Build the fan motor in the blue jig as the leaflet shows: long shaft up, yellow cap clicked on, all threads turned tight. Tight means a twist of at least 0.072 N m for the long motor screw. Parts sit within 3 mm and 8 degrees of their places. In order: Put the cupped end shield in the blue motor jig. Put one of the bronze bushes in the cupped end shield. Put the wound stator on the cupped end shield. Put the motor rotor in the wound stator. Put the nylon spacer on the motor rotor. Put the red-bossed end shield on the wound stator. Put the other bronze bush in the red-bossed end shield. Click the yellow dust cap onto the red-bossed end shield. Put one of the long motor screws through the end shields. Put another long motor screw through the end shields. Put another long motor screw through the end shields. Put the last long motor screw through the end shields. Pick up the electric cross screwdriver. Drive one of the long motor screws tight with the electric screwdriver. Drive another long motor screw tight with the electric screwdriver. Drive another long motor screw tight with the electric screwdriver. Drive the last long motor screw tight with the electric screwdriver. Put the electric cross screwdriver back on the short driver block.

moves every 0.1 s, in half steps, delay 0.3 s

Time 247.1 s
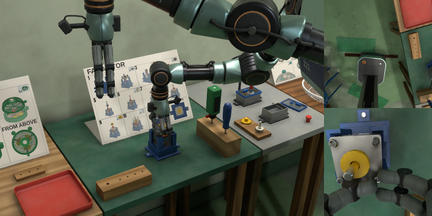C530 R500721584500600500552500414000t500491630i512508631m488504629e574659588 L469610468498600501478498598126t500575645i512426647m488426647e537575449

Rt500501499i500497498 L463496513
Ri500499499 L461494512
R492504506t500499500i500501500m500501500 L468504510
Rt500498500i500502500m500503500 L465502510500500497500
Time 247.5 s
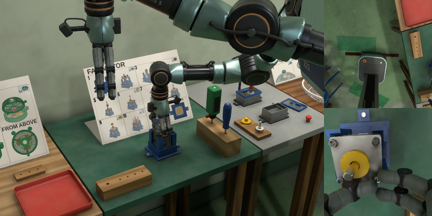C530 R500721584500600500552500414000t500491630i512508631m488504629e574659588 L468610469498600502479497598126t500575645i512426647m488426647e537575449

Rt500496500i500504500m500504500 L457492513500500500500
Rt500495500i500505500m500505500 L468504510498500496500
Rt500492500i500509499m500510501 L464500512498500496500
Ri500507499m500509501 L460492510500500500500
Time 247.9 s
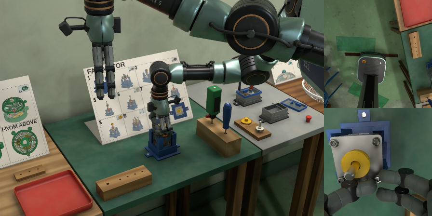C530 R500721585500600500552500414002t500489630i512510632m488506629e574659588 L468610468498600502478497598126t500575645i512426647m488426647e537574449

Ri500504499m500507501 L461494512
Ri500501500m500504501 L458494512
hold
L471514510498500493500
